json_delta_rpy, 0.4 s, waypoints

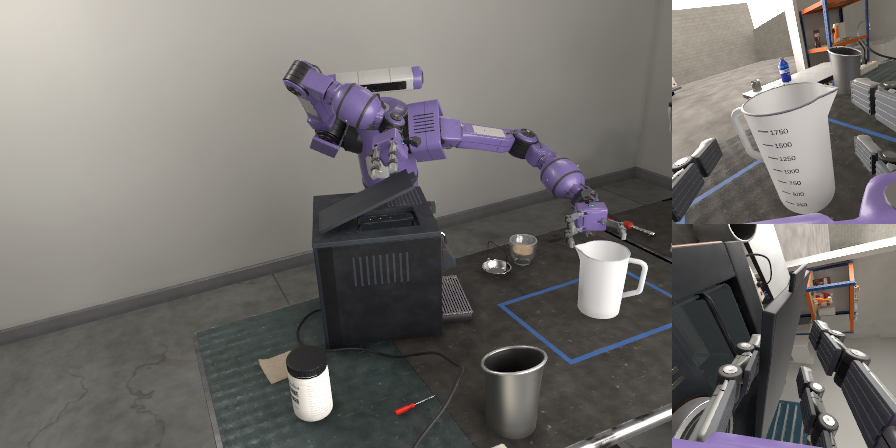R 545 227 448, 90 26 -34, 41 -28 87, 44. L 276 781 189, 98 20 -4, 19 -98 -3, 128. Camera 1906 742 987, -81 -41 -42, -41 91 -10

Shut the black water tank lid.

{"right": {"position": {"x": -6.1, "y": 13.1, "z": -27.8}, "rotation": {"roll": -8.6, "pitch": 1.4, "yaw": 2.4}}, "left": {"position": {"x": -0.5, "y": -0.1, "z": -0.1}, "rotation": {"roll": 0.0, "pitch": 0.1, "yaw": 0.0}}}
